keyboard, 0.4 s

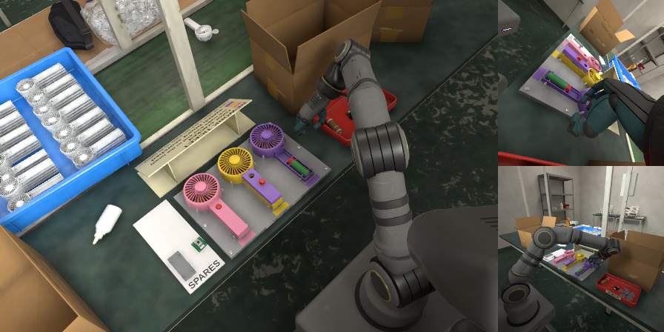R 70 851 673, -6 100 -2, -89 -6 -45, 12, tips 14 22 91, 14 57 92, 6 36 62. Base. Camera 922, -8 83 56, 100 10 0

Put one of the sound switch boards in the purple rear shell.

> a75 f1 s61 q3
